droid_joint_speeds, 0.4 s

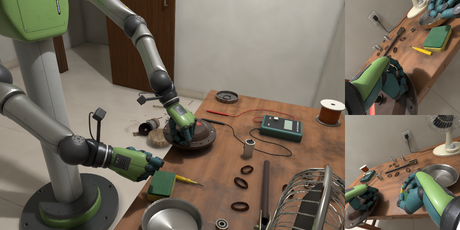R joints 45 17 -31 34 109 -40 -20, 731 -152 821, 8 86 -51, 100 -7 3, 5, tips 18 33 107, 18 61 108, 6 44 74, -10 40 66, -22 39 59. L joints 59 5 -82 42 34 -37 46, 720 17 764, 9 -1 -100, -97 21 -9, 0, tips 18 -34 106, 20 -55 110, 7 -44 66, -9 -40 59, -21 -39 53. Camera 1103 -648 1318, -47 73 -50, 84 54 1

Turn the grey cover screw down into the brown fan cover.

[0.00, 0.00, 0.00, 0.00, 0.00, 0.00, 0.00, 0.95, 0.000, 0.000, 0.000, 0.000, 0.000, 0.000, 0.000, 0.000, 0.000, 0.000, 0.000, 0.000, 0.000, 0.000, 0.000, 0.00, -0.45, 0.09, -0.46, -0.59, -0.76, 1.33, 1.00, 0.000, -0.011, 0.000, -0.005, -0.001, -0.003, -0.001, 0.000, 0.021, -0.002, -0.001, 0.018, -0.002, 0.001, 0.016]
